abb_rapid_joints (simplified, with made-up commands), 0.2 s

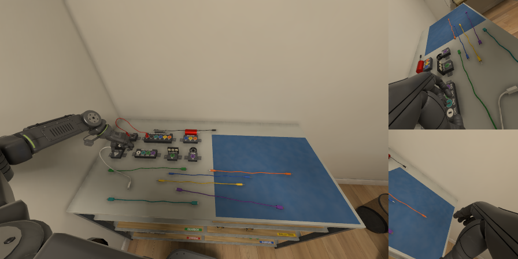R joints 116 113 -92 133 85 -78 20, 344 -419 371, 0 0 -100, 100 1 0, 81, tips 13 -10 103, 18 89 104, 3 90 105, -11 90 102, -24 88 86. L joints 58 73 -80 76 117 -61 -71, 452 431 119, -16 8 -98, -45 88 14, 20, tips 13 -17 90, 14 -62 92, 5 -37 62, -9 -34 55, -18 -33 50. Torso joints 862. Base. Head 13 46. Camera 131 18 684, 68 15 -72, 22 -98 0
T_ROB_R: MoveAbsJ [116.1,113.2,-92.0,133.0,85.0,-77.9,19.9], v10, fine, tool0;
T_ROB_R: g_MoveTo 80.6;
T_ROB_R: Set_thumb [12.5,-10.4,103.3];
T_ROB_R: Set_index [17.7,89.0,104.3];
T_ROB_R: Set_middle [3.3,89.6,105.3];
T_ROB_R: Set_ring [-10.5,89.9,102.2];
T_ROB_R: Set_little [-23.7,87.9,85.7];
T_ROB_L: MoveAbsJ [58.4,72.7,-79.8,76.0,117.4,-61.1,-71.2], v10, fine, tool0;
T_ROB_L: g_MoveTo 20.3;
T_ROB_L: Set_thumb [13.3,-16.7,90.1];
T_ROB_L: Set_index [13.6,-62.2,91.6];
T_ROB_L: Set_middle [5.3,-37.0,62.2];
T_ROB_L: Set_ring [-8.8,-33.9,55.3];
T_ROB_L: Set_little [-17.7,-32.9,50.5];
Set_torso [862.4];
Set_base [0.0,0.0,0.0];
Set_head [12.6,45.8];

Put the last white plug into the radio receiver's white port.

T_ROB_R: Set_thumb [12.5,-10.3,103.3];
T_ROB_R: Set_index [17.8,89.0,104.3];
T_ROB_R: Set_ring [-10.6,89.9,102.2];
T_ROB_L: MoveAbsJ [54.6,72.3,-80.2,72.5,125.0,-70.2,-77.1], v200, fine, tool0;
T_ROB_L: g_MoveTo 20.5;
T_ROB_L: Set_thumb [13.3,-16.5,90.1];
T_ROB_L: Set_index [13.6,-62.1,90.8];
T_ROB_L: Set_middle [5.3,-37.1,62.2];
T_ROB_L: Set_ring [-8.8,-33.9,55.2];
T_ROB_L: Set_little [-17.2,-32.9,50.5];
Set_base [0.1,0.0,0.0];
